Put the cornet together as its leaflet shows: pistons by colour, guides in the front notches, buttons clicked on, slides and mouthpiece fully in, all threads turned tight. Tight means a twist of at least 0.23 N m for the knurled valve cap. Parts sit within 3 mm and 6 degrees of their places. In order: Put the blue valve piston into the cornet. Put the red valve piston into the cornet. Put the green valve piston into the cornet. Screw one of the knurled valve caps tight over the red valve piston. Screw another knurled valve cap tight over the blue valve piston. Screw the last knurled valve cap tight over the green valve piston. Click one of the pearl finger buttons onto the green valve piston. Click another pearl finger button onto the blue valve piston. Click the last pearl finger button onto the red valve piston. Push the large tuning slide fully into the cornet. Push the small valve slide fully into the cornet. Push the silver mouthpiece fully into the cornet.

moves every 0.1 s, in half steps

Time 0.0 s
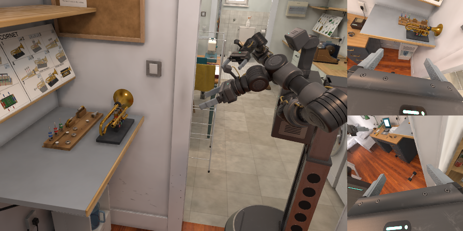C525 R585598634440549437437518575110e657595723 L531596498419553524527497596110e613570427

hold
E497510
E490534
E482563
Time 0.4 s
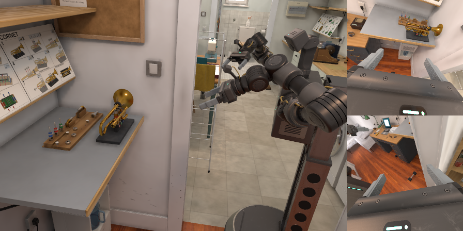C525 R585598634440549437437518575110e657595723 L531596498419553524527497596110e613570427

E476581
E477578
E484554
hold
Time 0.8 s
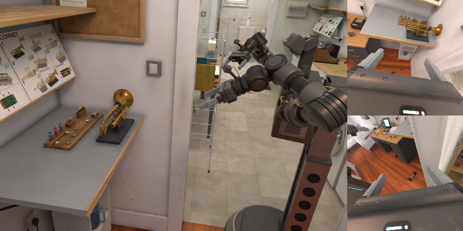C525 R585598634440549437437518575110e657595723 L531596498419553524527497596110e613570427

hold
hold
hold
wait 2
R519500511 L501500488500496500500
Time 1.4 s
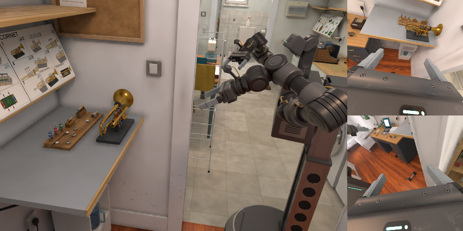C525 R586598634440549437437518575110e657595723 L531596498419553524527497596110e613570427

R542500525 L504500474500494500500
R569500541 L509500459500490500500e523516488
R588498550 L513498449500486500500e541508487
R600498557 L512498439500484500500e554500492
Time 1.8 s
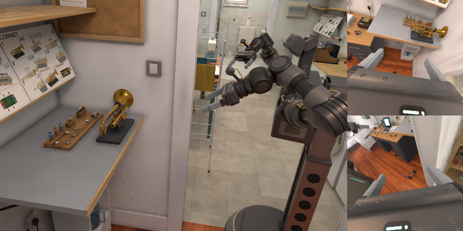C525 R599598642439549437437518575110e672597726 L532596489417553518520497598110e617572425

R602500561 L512498437500484500500e558500494
R605502563 L511500433500482500500e552506494
R605500563 L511500433500482500500e552504496
R604500561 L511500433500482500500e554498500
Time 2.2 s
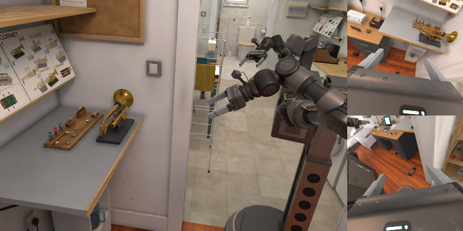C525 R619598654439549437437518575110e704602724 L534596477416553509509497600110e627574424

R604500561 L509500433498482500500e550498499
R605500563 L511500433498484500500
R605500563 L512500435500484500500
R602500561e605520427 L510500435500482500500e540502501
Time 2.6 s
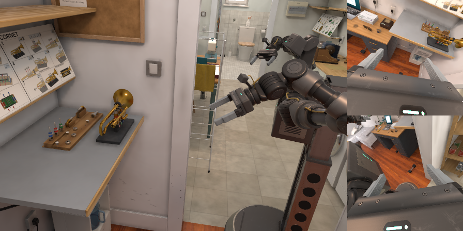C525 R639598666439549437437518575110e733606710 L537596464415553500498497600110e636576423

R602500561e587516430 L509500433500482500500e549490509
R600500561 L510500435500482500500e545490509
R596500560 L512498441500484500500
R579500549 L509500451500486500500
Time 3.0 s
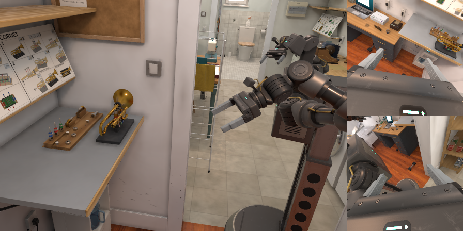C525 R658598678439549437437518575110e749607697 L539595452416553491487497599110e643575424

R561500536 L505502462500490500500
R533500520 L502502476
hold
hold
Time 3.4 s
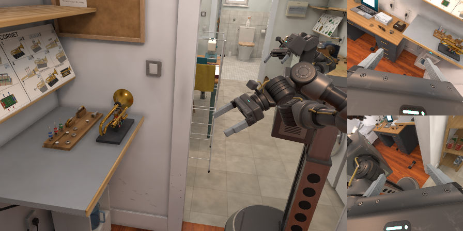C525 R664598681440549437437518575110e754602690 L539596448416553488484497599110e646576424

hold
hold
hold
B500500501
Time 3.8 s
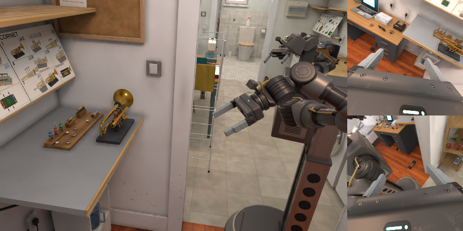C525 R664598681440549437437518575110e754602690 L539596448416553488484497599110e645576424

B500500507
B500500519
B500500534
R498500500 L502500498 B500500548
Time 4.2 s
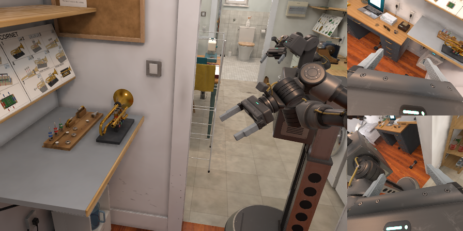C525 R656598681444549433432518571110e748602694 L547596440417553482477497597110e652576423

B500500560
B500500567
R498500500 L502500498 B500500574
B500500577
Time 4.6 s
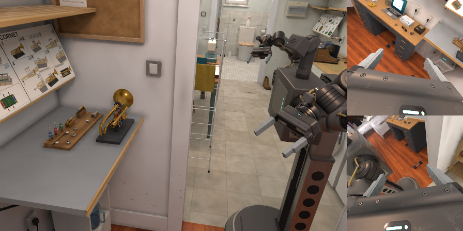C525 R633598675459549423419519556110e722602706 L576596417422553466458497591110e680576422

B500500577
B500500576
B500500571
B500500562
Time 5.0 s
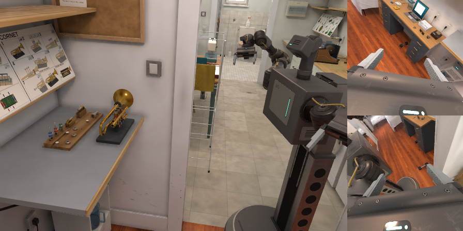C525 R610598664476549416409519537110e690602714 L609596400431553450440497580110e711577428

B500500552
L497500501 B500500541
R502500501 B500500528
L497500501 B500500513
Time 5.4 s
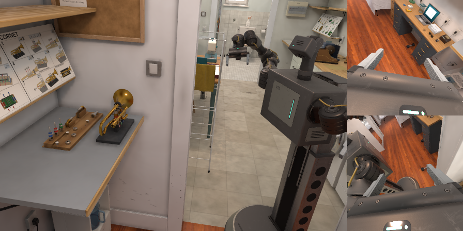C525 R600598657485549414406519527110e671602715 L627596395437553443432497573110e728576434

R503500502 L497500501 B505500500
L497500501 B514500490
R497500501 B526500481
L489502499 B538499474
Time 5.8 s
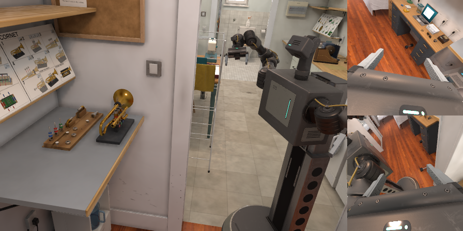C525 R598598659482549415406518530110e669602714 L616595395435553445434496575110e720576432

L487502500499500497500 B549498467
B557498462
B562498461
L497498501 B566498458
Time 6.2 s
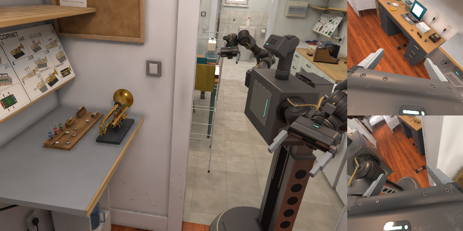C525 R583598662473549417410518540110e662602710 L572596399430553453443498582110e683575424

B568497455
B568497455
B563497459
B559498463
